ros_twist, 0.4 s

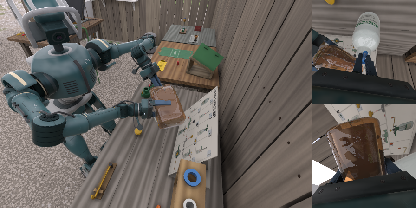R 553 115 222, 78 63 -4, -20 19 -96, 90. L 442 233 235, 61 1 -79, -3 100 -1, 11. Base. Camera 774 -383 746, -36 64 -68, 86 51 3

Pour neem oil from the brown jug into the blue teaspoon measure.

right_twist: {linear: {x: 0.000, y: 0.000, z: 0.000}, angular: {x: 0.00, y: 0.00, z: 0.00}}
right_gripper: {position: 0.080}
left_twist: {linear: {x: 0.000, y: 0.000, z: 0.000}, angular: {x: 0.00, y: 0.00, z: 0.00}}
left_gripper: {position: 0.000}
cmd_vel: {linear: {x: 0.000, y: 0.000}, angular: {z: 0.000}}
